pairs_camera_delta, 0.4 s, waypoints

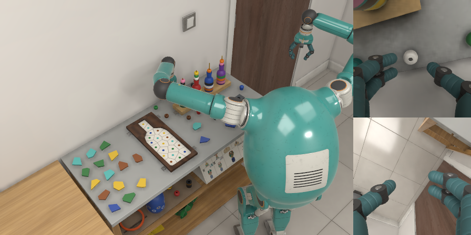R 648 -323 1932, 4 70 72, -94 -21 26, 45, tips 0 -32 145, 12 30 146, -12 31 146. L -44 -133 2077, 0 63 77, -93 29 -23, 41, tips 0 30 146, 12 -29 147, -12 -29 147. Base. Camera 1434, -4 -70 -71

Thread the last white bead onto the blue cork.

R: position x=+0 y=+0 z=-1 grip=+1 thumb thumb_x=+0 thumb_y=+0 thumb_z=+0 index index_x=+0 index_y=+0 index_z=+0 middle middle_x=+0 middle_y=+0 middle_z=+0 | L: position x=+0 y=+5 z=+5 rotation rx=+0.4 ry=-0.1 rz=+0.0 grip=-6 thumb thumb_x=+0 thumb_y=-5 thumb_z=+0 index index_x=+0 index_y=+5 index_z=+0 middle middle_x=+0 middle_y=+5 middle_z=+0 | base forward=+0 left=+0 turn_left=+0.0
